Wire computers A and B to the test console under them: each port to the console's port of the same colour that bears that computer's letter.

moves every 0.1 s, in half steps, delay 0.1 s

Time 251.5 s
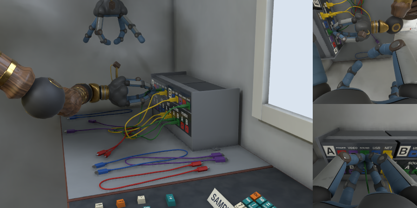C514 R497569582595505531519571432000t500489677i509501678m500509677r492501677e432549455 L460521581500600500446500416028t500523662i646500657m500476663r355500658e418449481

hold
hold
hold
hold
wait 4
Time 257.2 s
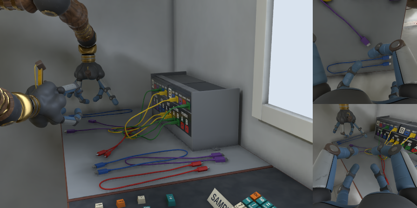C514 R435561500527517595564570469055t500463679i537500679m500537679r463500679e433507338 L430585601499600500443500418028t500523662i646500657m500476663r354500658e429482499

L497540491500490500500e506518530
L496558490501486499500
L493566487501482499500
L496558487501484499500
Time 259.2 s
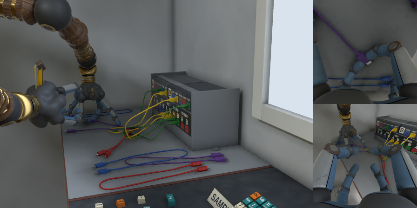C514 R435561500527517595564570469055t500463679i537500679m500537679r463500679e433506338 L429607598500600500457500410014t500517661i640500662m499483660r361500663e428493500

L499468496i492500505r508500505
L500460497t500487490i492500505r508500505
L499448499i492500505r508500505e508472517
L499430499i492500505r509500505e510456519
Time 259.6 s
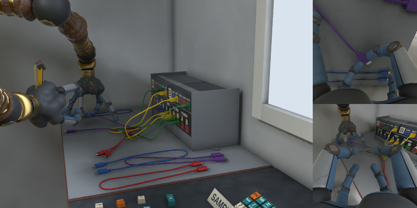C514 R435561500527517595564570469055t500463679i537500679m500537679r463500679e433506338 L429599598500600500457500410014t500516661i629500670m499483660r372500670e428489499

L500416497i491500504r509500504
L500412497i492500504r507500504
Re524498525 L500412497e505454514
L500412497e505450520
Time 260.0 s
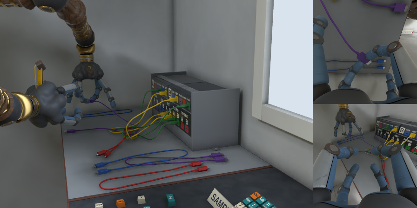C514 R435561500527517595564570469055t500463679i537500679m500537679r463500679e433506338 L429582598500600500457500410014t500516661i618500676m499483661r382500676e428478496

Re529492528 L505416487500508500500e498454507
L518430464500524500500e493464487
L531450437500538500500e485472467
L544472416501552501500e478484451
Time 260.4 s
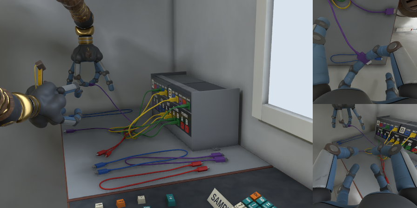C514 R435562500527518595564570469055t500463679i537500679m500537679r463500679e433506338 L430566596501600500453500412014t500516661i616500677m499483661r384500677e426467491

L552488404501560501500e474494444
L553494399499564501500e474498447
L553496399499564501500e473494451
L552496401500564500500e471490456
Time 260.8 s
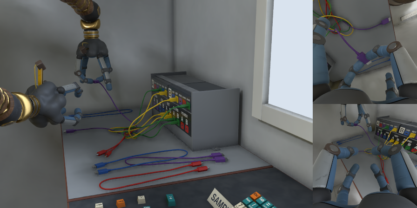C514 R435561500527517595564570469055t500463679i537500679m500537679r463500679e433506338 L441559575500600500418500443014t500516661i616500677m499483661r384500677e417464474

L552494401499564499500e473494460
L553492399497564500500e474494464
L553494402499562501500e477492470
L550496408500560500500e479496476
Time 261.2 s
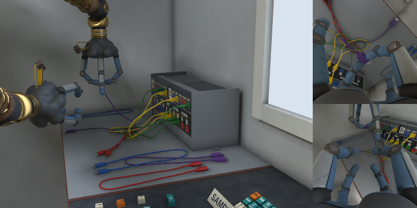C514 R435561500527517595564570469055t500463679i537500679m500537679r463500679e434506339 L453558554500600500401500489014t500516661i616500677m499483661r384500677e408462460

L540506434499550499500e494498494
L514528492499532499500
L495542535499514499500
L489538544499504499500
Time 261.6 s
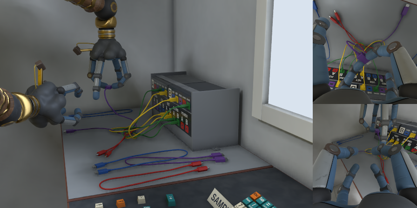C514 R435561500527517595564570469055t500463679i537500679m500537679r463500679e434506339 L461560542500600501403499526014t500516661i616500677m499483661r384500677e404463456

L491524531
L494508511
hold
hold
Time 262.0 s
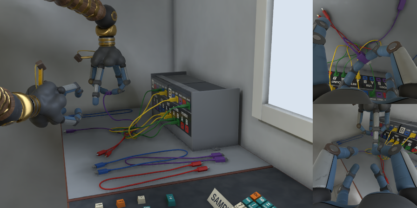C514 R435561501527518595564570469055t500463679i537500679m500537679r463500679e434506339 L459566549500600500404500527014t500516661i616500677m499483661r384500677e408466460

hold
hold
L499502499
L499502499
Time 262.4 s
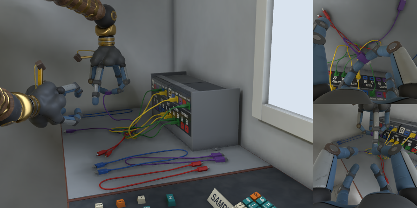C514 R435561500527517595564570469055t500463679i537500679m500537679r463500679e434506339 L459565549500600500404500527014t500516661i616500677m499483661r384500677e408466460

L499500499
L499500499
hold
hold
R511496500 Lt500488491m503518487
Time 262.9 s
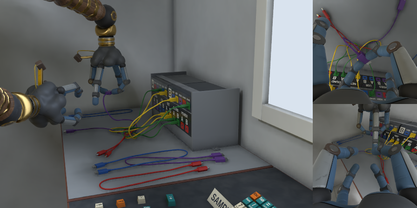C514 R435561500527517595564570469055t500463679i537500679m500537679r463500679e434506339 L459566549500600500404500527014t500516661i616500677m499483661r384500677e408467460

R525488503 Lt500490493i499500500m503515490
R542478507 Lt500492494m503512492
R553472518501498499500 Lt500493495m502511493
R553478546 Lt500494495m502510494
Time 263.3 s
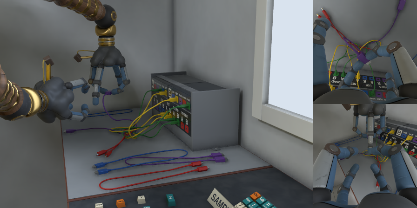C514 R442558502527517595564570469055t500463679i537500679m500537679r463500679e436503340 L459566549500600500404500527015t500517661i615500677m500482661r384500677e408467460

R546486580e587488605 Lt500494496i501500500m502509495
R541494615e578536625 Lm502508495
R538500630t500503500i497500500m500497500r503500500e557572626 Lt500495496m501508495
R526506602500502500500t500505500i495500500m500495500r505500500e544558610
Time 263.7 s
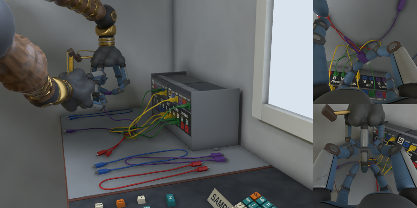C514 R452555523526517595565570470054t500463679i537500679m500537679r463500679e447504354 L459566549500600500404500527015t500517661i616500677m500482661r384500677e408466460

R514512564t500505500i495500500m500495500r505500500e538524589 Lm501507495
R508522537t500505500i494500500m500495500r505500500e525520567
R505532523t500505500i495500500m500495500r505500500e514526555
R504534516t500505500i494500500m500495500r505500500e512522547
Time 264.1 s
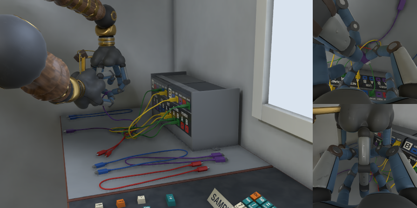C514 R456558537526517595565570469042t500469679i531500679m500531679r469500679e452514369 L459566549500600500404500527015t500517661i616500677m500482661r384500677e408466460

R504528513t500505500i494500500m500494500r506500500e512516541 Lt500495497m500507496
R503518509t500505500i494500500m500494500r506500500e512510538
R500512506t500505500i494500500m500494500r506500500e513502534
R500504503t500505500i494500500m500494500r506500500e516494531
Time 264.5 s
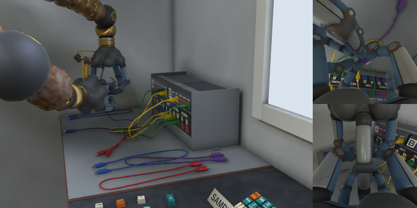C514 R457563540527517595565570469029t500476679i524500679m500525679r475500679e451520372 L459566549500600500404500527015t500517661i616500677m500482661r384500677e408467460

Rt500505500i494500500m500494500r506500500e516492529 L499498499
Rt500506499i494500499m500494499r506500499
R499498496t500506499i493500499m500494499r506500499 L500498497
R500498497t500505500i494500500m500494500r506500500 L499498496
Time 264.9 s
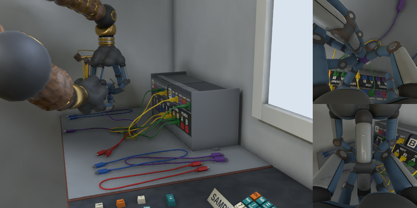C514 R457563541527517595565570469015t500483679i517500679m500518679r482500679e451520373 L459565549500600500404500527015t500517661i616500677m500482661r384500677e408466460

R500498500t500504500i495500500m500495500r505500500 L499496496
R501498501t500504501i500500499m500495500r505500500
R500498503t500505500m500494499r500500499 L500498497t500496498m501506497
Rt500505500m500494500 Lt500499499m501502499
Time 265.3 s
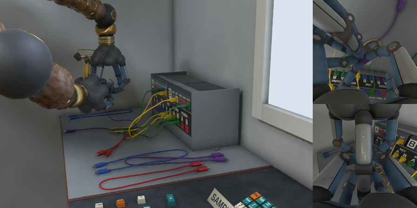C514 R457562541527517595565570469005t500488679i514500679m500513680r486500680e452519373 L459565549500600500404500527015t500517661i616500677m499482662r384500677e408466460

R501498501t500507499m500499499 L499498496t500501500m501500500
Rt500502499m500496498r503500499 Lt500501500m500499500
R500498500t500506496i493500497m500490494r509500496 L499498496t500502499m500498499
Rt500509494i487499494m500483491r514499493 L499498496t500502499m500498499
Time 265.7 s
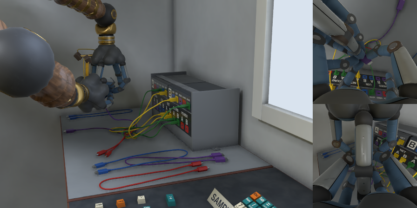C514 R458562542527517595565570469002t500491680i515501679m500513681r485501679e453519374 L459564549500600500404500527018t500518662i616500677m499481662r384500677e408466460

Ri489499495m500485492r513500494 L499494499t500503500m501497500
R499500496 L501486504t500503500i506500497r495500497e518488524
L503476511t500503501i516500491r483500491e522482532
L504466518i520500488m500499501r477500486e523484533
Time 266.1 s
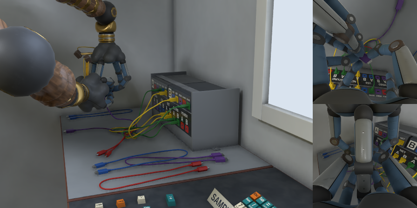C514 R458561542527517595565570469001t500491679i512500678m501511680r488500679e453518374 L460562550500600500404500527025t500522662i619500676m500478662r381500676e408464460

L505456523i520500487m500499501r480500486e525480537
L508440526i515500489r487500490e525472540
L509428533i509500493r492500493e527464549
L511428534i505500496e527462552
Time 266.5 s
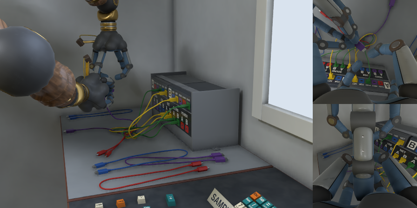C514 R458562542527517595565570469001t500491679i513500678m501511680r488500679e453518374 L461550556500600500404500527027t500523662i642500661m500477663r357500660e410459464

L508434531r499500499e526468550
L507450524i502500499r495500496e523478544
L504466516r495500496e520484539
L500484506r497500497
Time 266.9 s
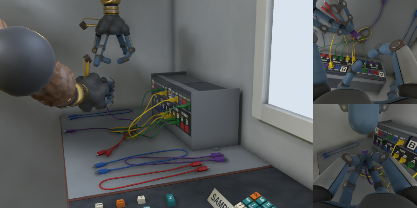C514 R458562542527517595565570469001t500491679i513500678m501511680r488500679e453518374 L463537563500600500404500527027t500523662i646500657m500477663r355500659e412452469

hold
L500500497i502500498r499500499
Lr497500497
hold
hold
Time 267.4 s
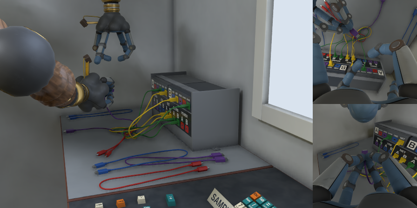C514 R458562542527517595565570469001t500491679i513500678m501511680r488500679e453518374 L464536564500600500404500527027t500523662i644500659m500477663r356500660e413451470

L499500496
L497500494
hold
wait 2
R497504511500508500500 L499488501
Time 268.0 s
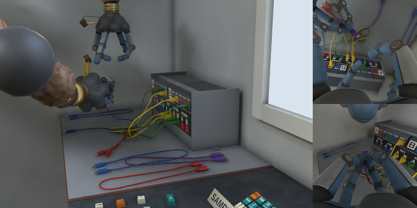C514 R458562542527517595565570469001t500491679i513500678m501511680r488500679e453518374 L463536564500600500404500527027t500523662i644500659m500477663r356500660e412451470

R492510530503518500500 L497472508500498500500
R488516553503530500500i490500494m499485491r512500493 L497458520500486500500
R486520569503540500500t500510494i488500493m499483490r513500492e498576637 L495456527500472500500
R483522575504544499500t500511493i487500492m499482489r514500491 L494474525500464500500
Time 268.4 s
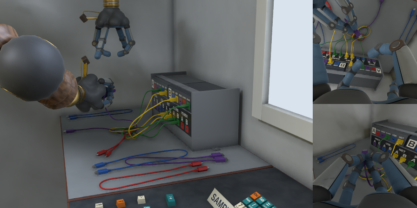C514 R457563549538516591560570462001t500491679i513500678m501511680r488500679e454523385 L463531566500600500403500523027t500523662i644500659m500477663r356500660e413449472

R483524575506546500500t500512493i486500492m499481489r515500491 L494494520501460501500e525506540
R481522573504544502500 L495504515501460501500e523508539
R484520565504540502500 L497506511500464500500
R486518555503536500500 L497510508500470500500
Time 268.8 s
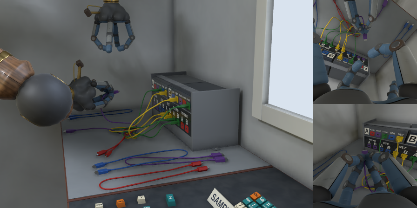C514 R455567565565514575545572448001t500491679i512500678m501511680r488500679e447543414 L462527572500600500400500494027t500523662i644500659m500477663r356500660e415449475

R486516552503534500500e429552631 L496512507500472500500
R488516553504532499500e424544628 L496512507500472500500
R492518552504530499500 L497512508500470500500
R496520551503530500500 L498514510500468500500
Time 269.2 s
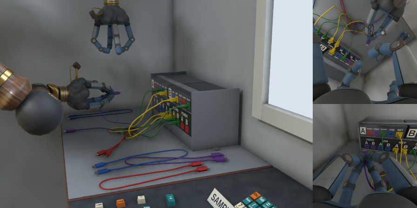C514 R454570576580513559532573440001t500491679i512500678m501511680r488500679e433555438 L462529574500600500404500474027t500523662i644500659m500477663r356500660e416451477

R499518551503530500500 L498514510501468499500
R505520551503526500500 L497514508501466499500
R527524546503520500500e447484601 L495518513500456500500e523514542
R551532539503514500500 L494522517500448500500e526514547
